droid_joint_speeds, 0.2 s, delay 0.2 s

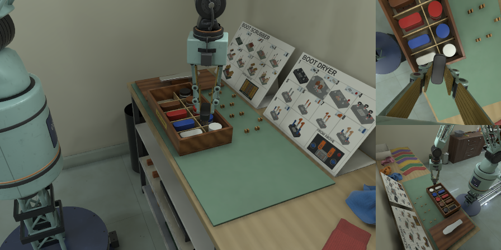R joints 19 37 121 1 22 -81, 640 -211 987, 1 1 -100, 87 -49 0, 33. Torso joints 222. Base. Camera 229 -1028 1525, 32 76 -56, 92 -39 0

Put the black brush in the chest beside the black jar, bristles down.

[-0.32, -0.06, 0.18, 0.08, -0.13, 0.91, 1.00, 0.000, 0.000, 0.000, 0.00]
